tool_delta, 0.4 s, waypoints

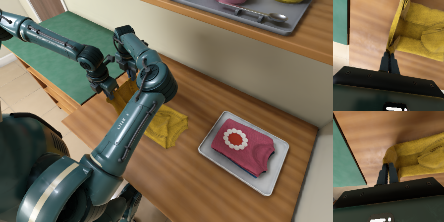R -164 547 594, -5 100 5, 83 7 -55, 6. L -243 547 481, 0 99 12, 83 7 -55, 4. Base. Camera 1492, -1 81 59, 100 1 0

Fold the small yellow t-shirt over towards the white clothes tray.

R500501500500500500501 L500501500500500500497 B497468493
